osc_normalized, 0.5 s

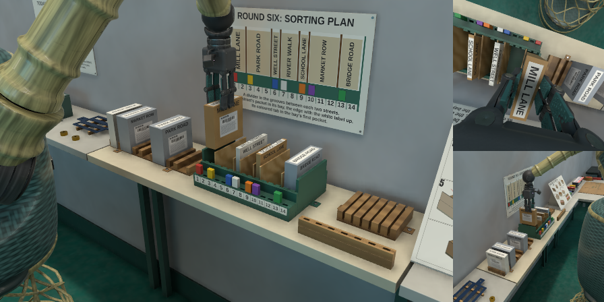R 664 -47 235, -1 0 -100, -29 96 0, 35. Base. Camera 46 -1018 585, 50 77 -40, 83 -55 -3

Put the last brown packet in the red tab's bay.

[0.002, -0.006, -0.059, 0.006, 0.004, 0.000, 0.44, 0.000, 0.000, 0.000]
